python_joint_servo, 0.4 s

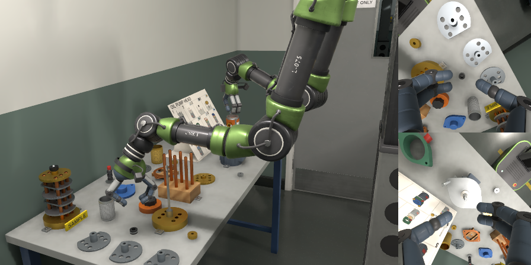R joints 22 9 102 -15 -74 -158, 529 -432 236, 0 0 -100, -71 70 0, 39, tips 0 -29 129, 12 28 131, -12 28 131. L joints 0 8 86 -31 -68 -127, 565 276 135, 0 0 -100, 67 75 0, 37, tips 0 27 129, 12 -27 130, -12 -27 130. Torso joints 816. Base. Camera -22 1030 646, 42 -86 -30, -90 -43 -3
right.servo_j([0.387, 0.155, 1.783, -0.257, -1.288, -2.766])
right.gripper.move(0.039)
right.move_thumb(0.000, -0.029, 0.129)
right.move_index(0.012, 0.028, 0.131)
right.move_middle(-0.012, 0.028, 0.131)
left.servo_j([0.008, 0.145, 1.499, -0.538, -1.186, -2.220])
left.gripper.move(0.037)
left.move_thumb(0.000, 0.027, 0.129)
left.move_index(0.012, -0.027, 0.130)
left.move_middle(-0.012, -0.027, 0.130)
torso.move(0.816)
base.move(0.000, 0.000, 0.000)

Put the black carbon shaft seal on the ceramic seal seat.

right.servo_j([0.387, 0.155, 1.782, -0.257, -1.288, -2.766])
right.move_thumb(0.000, -0.028, 0.129)
left.servo_j([-0.004, 0.167, 1.402, -0.467, -1.029, -2.356])
left.gripper.move(0.038)
left.move_thumb(0.000, 0.028, 0.129)
left.move_index(0.012, -0.027, 0.131)
left.move_middle(-0.012, -0.027, 0.131)
